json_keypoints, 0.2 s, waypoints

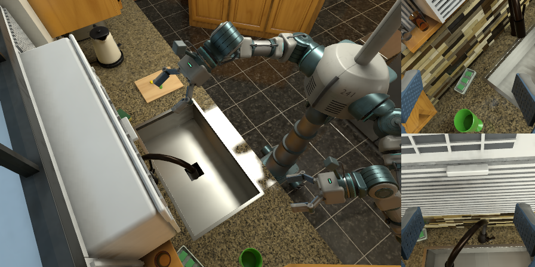R 688 -164 1586, 88 -2 -48, -3 -100 -1, 96. L 513 208 1418, 77 -48 -42, -64 -63 -43, 96. Base. Camera 821 215 2096, -26 -40 -88, -83 55 0
{"right": {"points": [582.5, -161.3, 1643.5, 689.8, -106.3, 1586.8, 685.8, -222.1, 1585.3]}, "left": {"points": [421.0, 266.3, 1468.8, 475.7, 171.3, 1392.9, 550.0, 244.9, 1443.1]}, "base": [0.0, 0.0, 0.000]}

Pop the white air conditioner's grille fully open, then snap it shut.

{"done": true}
